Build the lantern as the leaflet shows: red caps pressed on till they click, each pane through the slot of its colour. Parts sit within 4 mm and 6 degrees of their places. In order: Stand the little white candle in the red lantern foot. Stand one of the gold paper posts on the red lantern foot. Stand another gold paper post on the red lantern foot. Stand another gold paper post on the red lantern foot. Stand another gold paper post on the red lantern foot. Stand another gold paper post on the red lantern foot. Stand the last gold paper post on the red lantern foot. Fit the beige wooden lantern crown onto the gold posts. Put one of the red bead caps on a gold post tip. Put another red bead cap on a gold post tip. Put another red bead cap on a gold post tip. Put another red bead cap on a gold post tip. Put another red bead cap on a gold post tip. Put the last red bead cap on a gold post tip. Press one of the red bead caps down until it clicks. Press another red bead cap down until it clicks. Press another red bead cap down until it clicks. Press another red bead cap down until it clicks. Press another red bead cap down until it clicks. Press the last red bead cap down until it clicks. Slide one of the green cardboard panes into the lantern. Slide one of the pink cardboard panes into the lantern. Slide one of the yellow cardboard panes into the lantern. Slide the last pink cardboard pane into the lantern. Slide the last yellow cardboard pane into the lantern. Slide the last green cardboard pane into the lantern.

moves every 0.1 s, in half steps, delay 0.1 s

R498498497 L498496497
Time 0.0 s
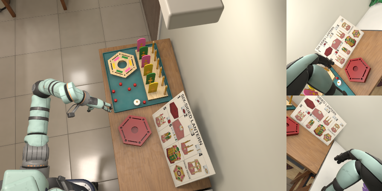C567 R452792259500600500600500504080t513490603i518589604m503590605e453735188 L456780351500600500400500496081t513510603i518411604m503411605e384784378

Re508510502
Re518522505
Re520526506
hold
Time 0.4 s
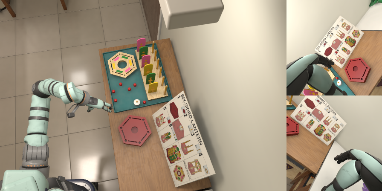C567 R452792259500600500600500504080t513490603i518589604m503590605e455737189 L456780351500600500400500496081t513510603i518411604m503411605e384784378

hold
R497496499
hold
hold
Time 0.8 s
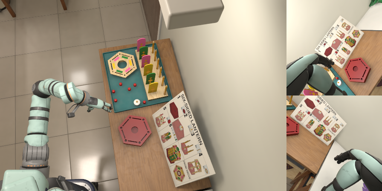C567 R452792259500600500600500504080t513490603i518589604m503590605e456739189 L456780351500600500400500496081t513510603i518411604m503411605e384784378

hold
B500504499
B500511497
B499519494
B499527492
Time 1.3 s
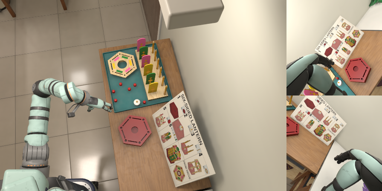C567 R452792260500600500600500503080t513490603i518589604m503590605e456739191 L456780352500600500400500497081t513510603i518411604m503410605e384784380

B499535490
B500542489
B500548487
L498498501 B499553485
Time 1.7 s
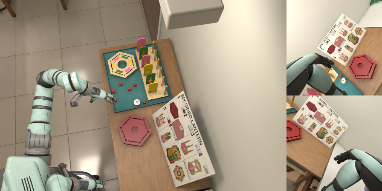C567 R451792273500600500600500500080t513490603i518589604m503590605e454739203 L458780364500600500400500500081t513510603i518411604m503411605e388784394

B499558483
B499562483
B499565482
B499568481
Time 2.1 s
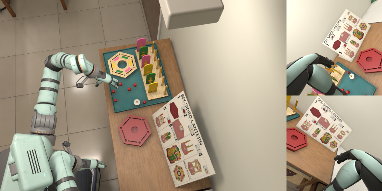C567 R452792294500600500600500495080t513490603i518589604m503590605e451739224 L463780385500600500400500505081t513510603i518411604m503410605e394784418

R499498498 B500569480
B500570480
B499570481
B499568481
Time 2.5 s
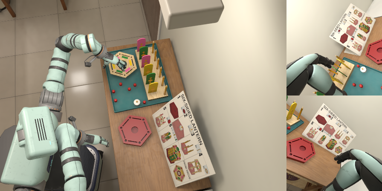C567 R454792319500600500599500489080t513490603i518589604m503590605e448739250 L471780410500600500401500511081t513510603i518411604m503410605e404784447

B499565481
B499562482
B499559484
B499554485
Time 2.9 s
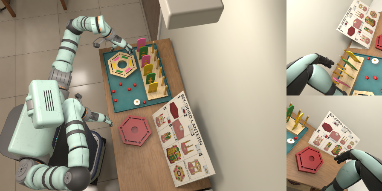C567 R457792344500600500599500484080t513490603i518589604m503590605e447739274 L479780433500600500401500516081t513510603i518411604m503411605e414784473

B500548486
B500542488
B499536490
B499528492
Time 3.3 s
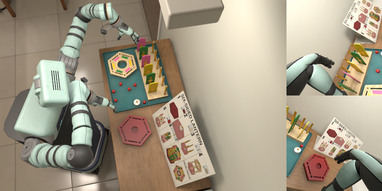C567 R460792362500600500598500480080t513490603i518589604m503590605e448739292 L487780450500600500402500521081t513510603i518411604m503411605e423784493

B500521494
B500513497
hold
hold
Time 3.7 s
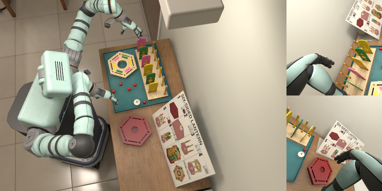C567 R462792370500600500597500478080t513490603i518589604m503590605e448739300 L490780457500600500403500522081t513510603i518411604m503411605e427783502

hold
R496492500e496490505 L496492500
R496480505e480466506 L496482505e489480502
R495466503499500498500e466442503 L493466504499500498500e485458503
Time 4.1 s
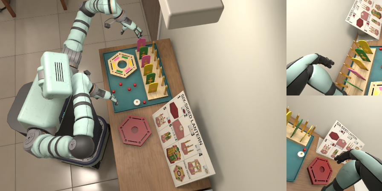C567 R462792369500600500597500478080t513490603i518589604m503590605e448738301 L490780457500600500403500522081t513510603i518411604m503410605e427783502

R492452498e462432500 L490450499e483444504
R491444497e462430500 L491442497e485434503
R495446496e468438502 L495444496e488436500
R501454497e475448502 L501452497e488444500
